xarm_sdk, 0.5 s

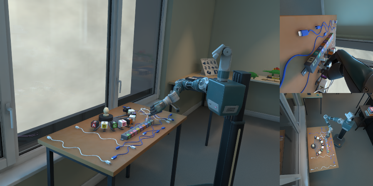R 463 -243 74, 56 -50 -66, 64 76 -3, 1, tips 19 35 125, 16 57 126, 7 45 63, -10 43 56, -22 42 51. Base. Camera 1023 1411 714, -26 -93 -26, -97 25 7
arm.set_servo_cartesian([463.0, -242.8, 73.9, -177.4, 48.7, 141.9])
arm.set_gripper_position(11)
arm.move_thumb(18.5, 34.6, 124.7)
arm.move_index(15.8, 57.0, 125.7)
arm.move_middle(6.7, 44.7, 62.9)
arm.move_ring(-9.7, 43.1, 55.6)
arm.move_little(-21.9, 41.7, 50.8)
base.move(0.0, 0.0, 0.0)

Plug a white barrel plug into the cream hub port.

arm.set_servo_cartesian([462.4, -239.8, 64.3, -163.4, 47.9, 157.1])
arm.set_gripper_position(1)
arm.move_thumb(18.0, 45.1, 121.6)
arm.move_index(17.3, 46.0, 121.8)
arm.move_ring(-9.8, 43.4, 55.5)
arm.move_little(-21.4, 41.2, 51.2)
